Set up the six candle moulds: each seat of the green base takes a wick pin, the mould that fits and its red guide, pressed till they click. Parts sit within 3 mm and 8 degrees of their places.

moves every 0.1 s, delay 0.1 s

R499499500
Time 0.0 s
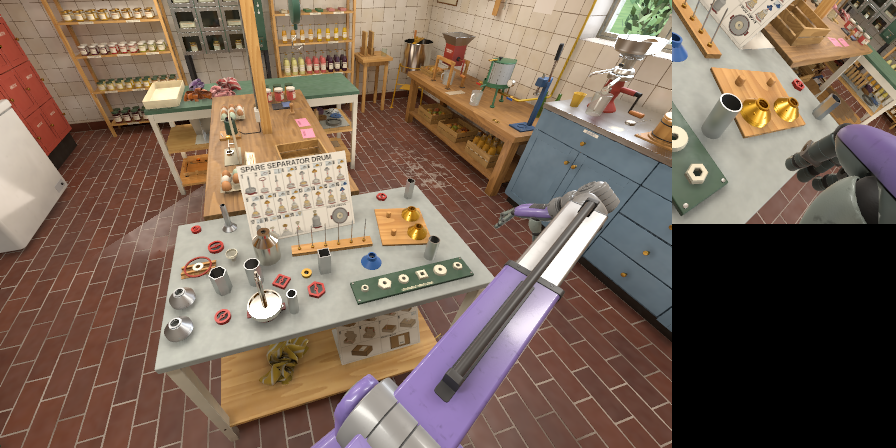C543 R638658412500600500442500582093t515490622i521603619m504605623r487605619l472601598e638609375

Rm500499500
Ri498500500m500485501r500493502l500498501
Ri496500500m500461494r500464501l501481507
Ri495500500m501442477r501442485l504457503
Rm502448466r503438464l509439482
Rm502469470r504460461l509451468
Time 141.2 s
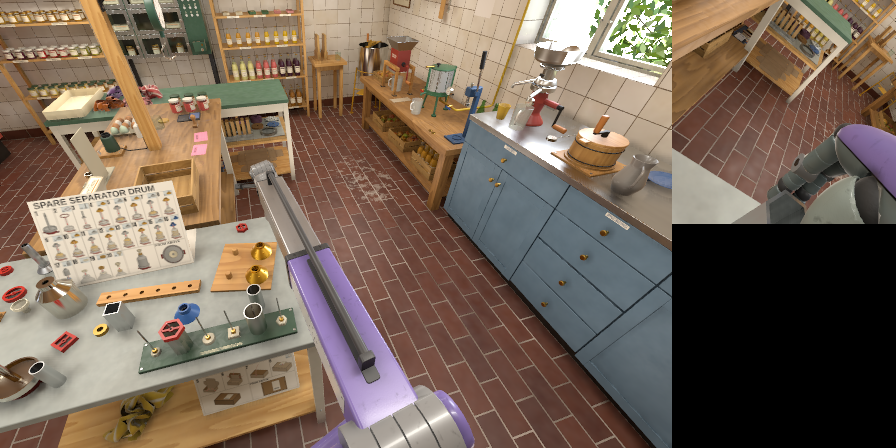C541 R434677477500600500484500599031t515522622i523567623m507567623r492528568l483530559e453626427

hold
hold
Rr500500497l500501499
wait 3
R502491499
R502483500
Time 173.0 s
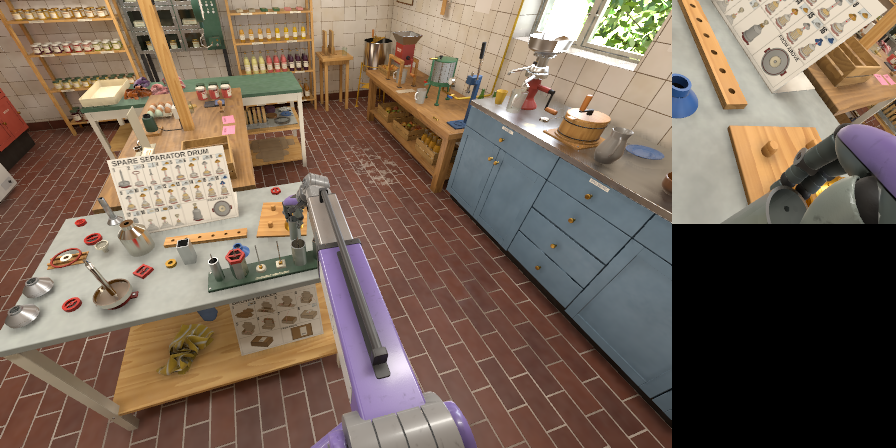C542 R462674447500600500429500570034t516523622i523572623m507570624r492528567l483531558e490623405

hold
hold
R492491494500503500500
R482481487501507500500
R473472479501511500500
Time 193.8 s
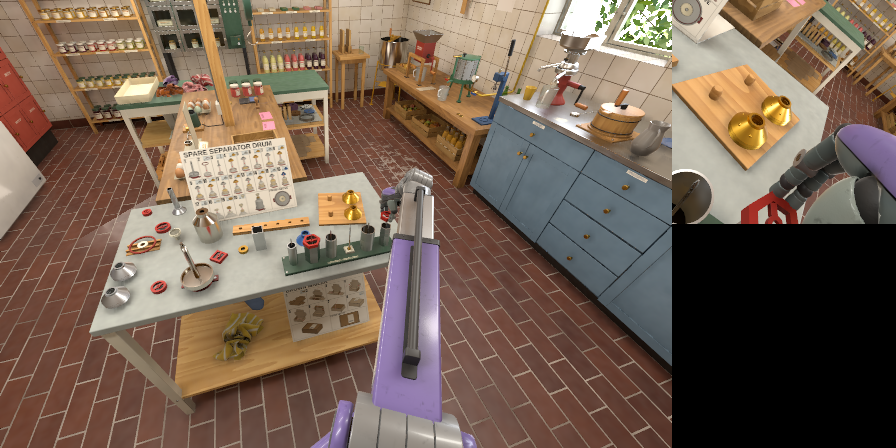C542 R545669449498600500472500596037t514519622i523571623m506571623r492529564l483531557e552620399

hold
hold
R499500499
hold
hold
R500499500500499500500
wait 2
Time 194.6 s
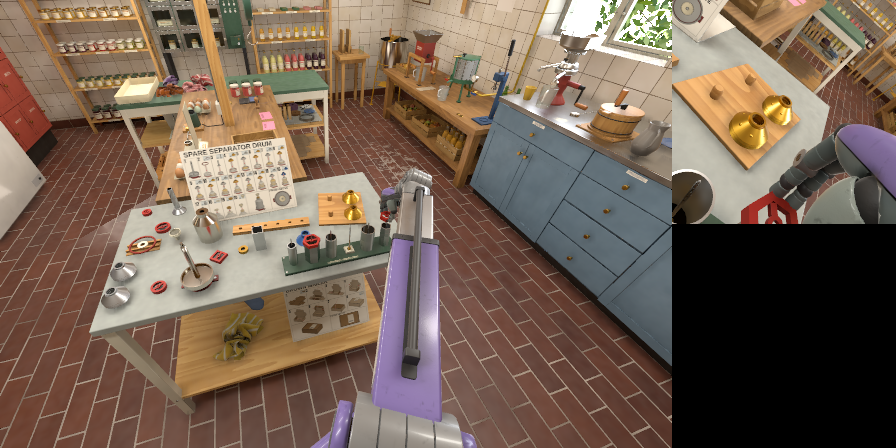C542 R544669449498600499471500596037t514519622i523571623m506571623r492529564l483531557e552620399

R502500503500501500500
R503501506
R503501505500501500500
hold
Rt504531489
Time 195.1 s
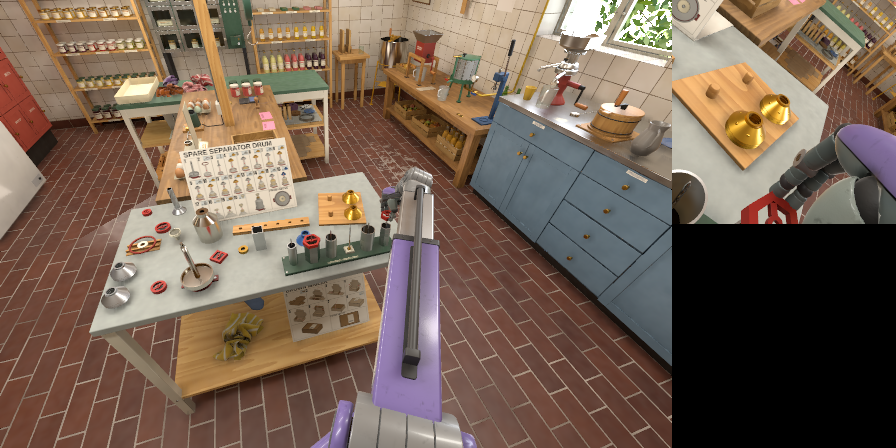C542 R545670451498600499472500596037t514519622i523571623m506571623r492529564l483531557e552620401

hold
hold
R500505499
R500510499
R500513499
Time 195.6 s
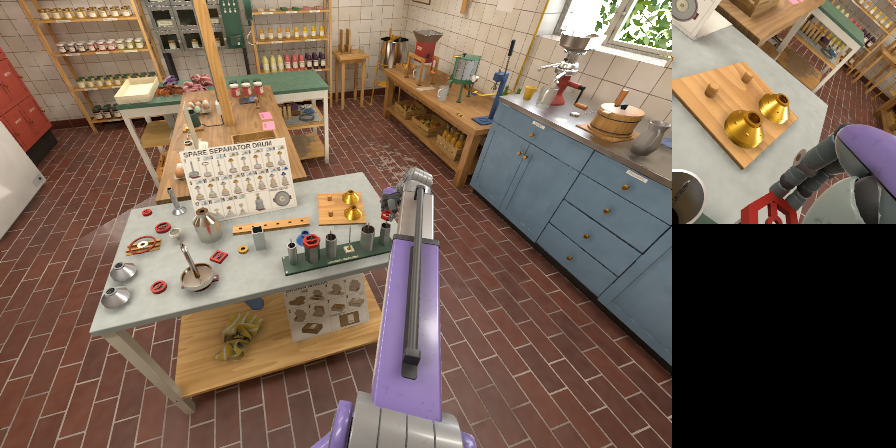C542 R546671450498600499472500596037t514519622i523571623m506571623r492529564l483531557e552622401

R499513500
R499516500
R500518499
R500515499
R500512499
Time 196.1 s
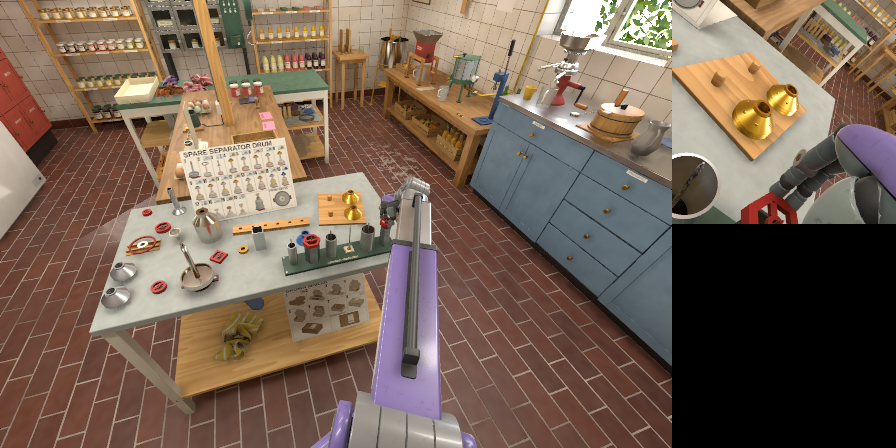C542 R546680450498600499472500596037t514519622i523571623m506571623r492529564l483531557e552629401

R500511499
R500510499
R499508499
R499506499
R499502499
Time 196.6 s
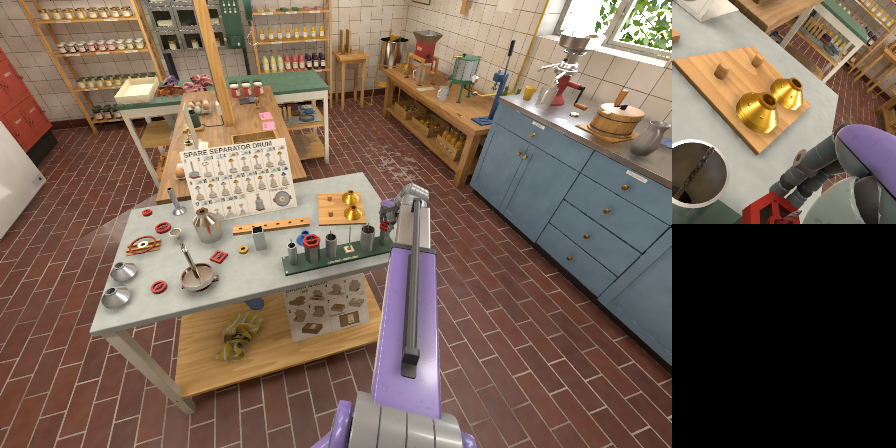C542 R546683451498600500472499596037t514519622i523571623m506571623r492529564l483531557e552631401

R499499499
R499499499t505531490i499483496
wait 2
Rt502516497i499492499m500492498r500500499
Rt499500500i499500500m499500500r500500501
Ri499501500m500501500r499500500
Rt500499500r500500499
